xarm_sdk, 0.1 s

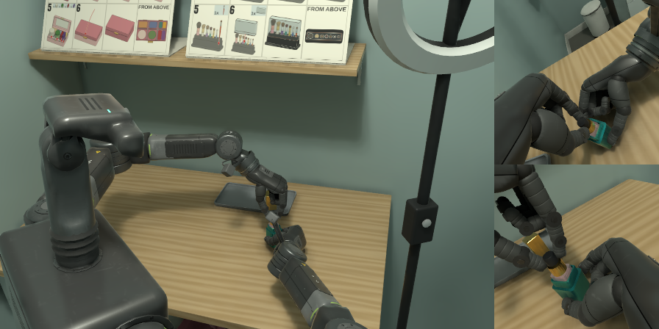R 559 197 828, 0 87 -50, 100 0 0, 16, tips 15 26 124, 15 69 125, 7 45 63, -10 43 55, -22 42 51. L 562 201 895, -3 -12 -99, -67 74 -7, 3, tips 15 -34 124, 16 -58 126, 7 -44 67, -10 -41 59, -21 -41 54. Base. Camera -54 -581 1616, 49 72 -49, 81 -59 -5
right.set_servo_cartesian([559.1, 196.7, 828.1, -179.9, -60.0, 89.8])
right.set_gripper_position(144)
right.move_thumb(14.9, 25.7, 124.1)
right.move_index(14.8, 68.7, 124.8)
right.move_middle(6.5, 45.2, 62.9)
right.move_ring(-9.8, 42.7, 55.5)
right.move_little(-22.0, 41.5, 50.7)
left.set_servo_cartesian([562.5, 201.5, 895.3, -176.2, -5.7, -137.8])
left.set_gripper_position(23)
left.move_thumb(15.3, -33.5, 124.2)
left.move_index(16.0, -58.1, 125.7)
left.move_middle(6.6, -44.2, 66.6)
left.move_ring(-10.2, -40.9, 58.9)
left.move_little(-21.4, -40.7, 53.6)
base.move(0.0, 0.0, 0.0)

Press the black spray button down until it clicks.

right.set_servo_cartesian([559.4, 196.8, 825.9, -179.6, -59.8, 89.5])
right.set_gripper_position(11)
right.move_thumb(15.5, 47.5, 117.3)
right.move_index(17.8, 48.4, 118.7)
right.move_middle(6.6, 44.5, 62.6)
right.move_ring(-9.9, 42.9, 55.1)
right.move_little(-21.7, 41.5, 50.7)
left.set_servo_cartesian([562.7, 201.6, 894.7, -176.2, -5.7, -137.8])
left.set_gripper_position(35)
left.move_thumb(15.3, -32.7, 124.1)
left.move_index(16.0, -58.7, 125.5)
left.move_middle(6.5, -44.0, 66.3)
left.move_ring(-10.5, -41.2, 58.7)
left.move_little(-20.9, -40.7, 53.6)
base.move(0.2, 0.0, 0.0)
